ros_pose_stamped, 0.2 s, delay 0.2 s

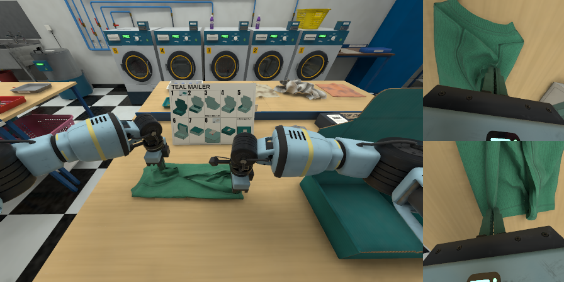R 462 -88 30, 0 1 -100, 100 -1 0, 4. L 561 207 32, 0 1 -100, 100 0 0, 2. Base. Head 0 42. Camera 192 0 512, 74 0 -67, 0 -100 0
right_pose: {position: {x: 0.4619, y: -0.0880, z: 0.0304}, orientation: {x: -0.710, y: -0.704, z: -0.004, w: 0.004}}
right_gripper: {position: 0.0041}
left_pose: {position: {x: 0.5611, y: 0.2069, z: 0.0320}, orientation: {x: -0.707, y: -0.707, z: -0.002, w: 0.005}}
left_gripper: {position: 0.0025}
base: {forward: 0.0000, left: 0.0000, turn_left: 0.000}
head: {pan: -0.001, tilt: 0.734}

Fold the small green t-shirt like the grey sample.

right_pose: {position: {x: 0.4589, y: -0.0880, z: 0.0329}, orientation: {x: -0.710, y: -0.704, z: -0.004, w: 0.005}}
right_gripper: {position: 0.0000}
left_pose: {position: {x: 0.5554, y: 0.2071, z: 0.0392}, orientation: {x: -0.707, y: -0.707, z: -0.002, w: 0.005}}
left_gripper: {position: 0.0050}
base: {forward: 0.0000, left: 0.0002, turn_left: 0.000}
